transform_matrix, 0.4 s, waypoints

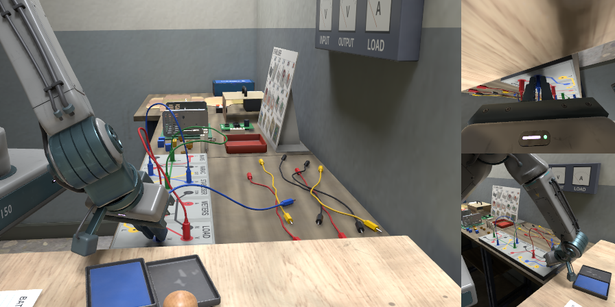R 481 -150 44, 15 64 -75, -98 22 0, 10. Base. Camera 695 -800 354, -13 96 -26, 99 14 -1
matrix: -0.160 -0.976 0.145 0.481 -0.733 0.216 0.645 -0.150 -0.661 -0.003 -0.750 0.044; gripper: 0.010
base: 0.000 0.000 0.000

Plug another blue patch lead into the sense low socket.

matrix: -0.166 -0.976 0.139 0.482 -0.753 0.216 0.622 -0.149 -0.637 -0.001 -0.771 0.040; gripper: 0.021
